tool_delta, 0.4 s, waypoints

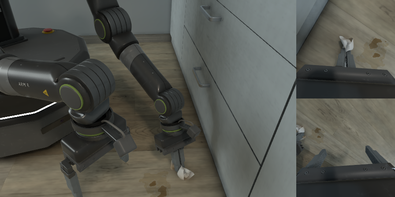R -93 407 313, 0 100 0, -66 0 -75, 110. L 93 591 476, 18 94 -31, -86 -1 -51, 4. Camera 607, 0 58 82, 100 0 0

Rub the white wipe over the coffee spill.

R500500500 L499517502501496500501
